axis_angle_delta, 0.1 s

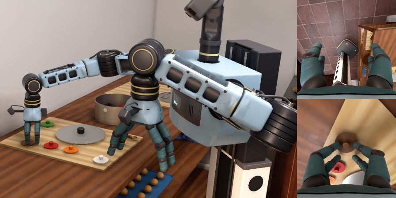R 509 -487 813, 0 0 -100, -20 -98 0, 29, tips 19 -23 131, 19 23 131, -19 23 131, -19 -23 131. L 402 348 1107, -1 0 -100, 63 -78 0, 112, tips 19 66 131, 19 -66 131, -19 -66 131, -19 66 131. Base. Camera 765 1210 1536, -38 -87 -30, -92 38 6

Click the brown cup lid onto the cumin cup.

right position: 0.0 0.0 0.0; rotation: -0.41 -0.91 -0.02 0.1; gripper: 2.3; thumb: 0.0 0.5 0.0; index: 0.0 -0.5 0.0; middle: 0.0 -0.5 0.0; ring: 0.0 0.6 -0.1
left position: 0.0 0.0 0.0
base: 0.0 0.0 0.0
